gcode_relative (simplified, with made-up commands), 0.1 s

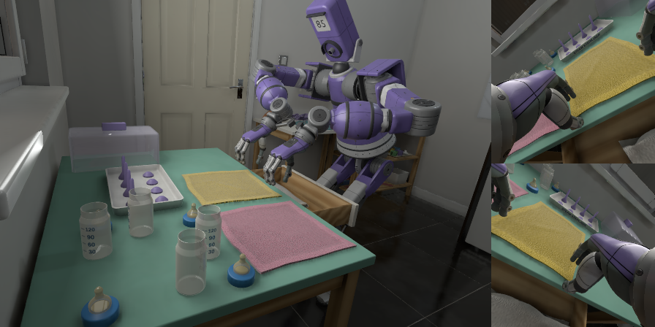R 567 95 828, 7 0 -100, 100 -3 7, 47, tips 15 17 124, 21 79 125, 4 79 125, -13 80 122. L 575 285 828, 7 -1 -100, -100 -1 -7, 47, tips 15 -17 124, 21 -79 126, 4 -80 125, -13 -81 122. Base. Camera 1076 985 1142, -46 -84 -30, -89 46 7

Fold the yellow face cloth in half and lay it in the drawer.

T1 G91 G1 X6.4 Y1.4 Z-4.9 A-0.1 B-0.1 C-0.2 S50.0
T2 G91 G1 X6.7 Y1.8 Z-5.0 A0.1 B-0.1 C-0.1 S50.1
